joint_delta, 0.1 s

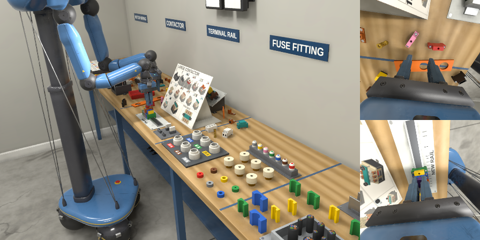R joints -17 3 103 0 -106 -102, 434 -108 963, 0 0 -100, -88 -48 0, 11. L joints -10 1 104 0 -105 125, 433 156 957, 0 0 -100, -90 -43 0, 41. Torso joints 833. Base. Camera 771 -1988 1623, -8 92 -38, 100 5 -8

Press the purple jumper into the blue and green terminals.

R496496473504531505489 L583490509495500411500 B500500500
